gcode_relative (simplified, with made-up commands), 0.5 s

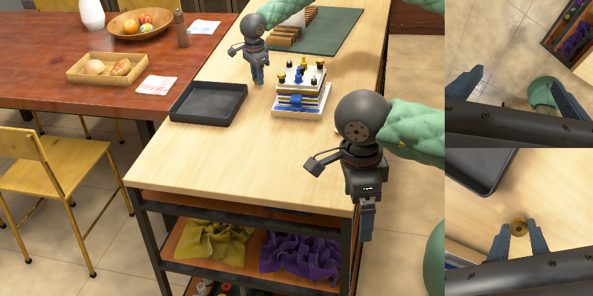R 840 -373 27, 0 0 -100, 46 -89 0, 29. L 692 559 261, 0 0 -100, 0 -100 0, 110. Base. Camera 859 1207 927, 8 -80 -60, -99 0 -13

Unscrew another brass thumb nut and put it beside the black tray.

T1 G91 G1 X0.2 Y-0.3 Z-8.9 A0.0 B0.0 C-0.4 S0.0
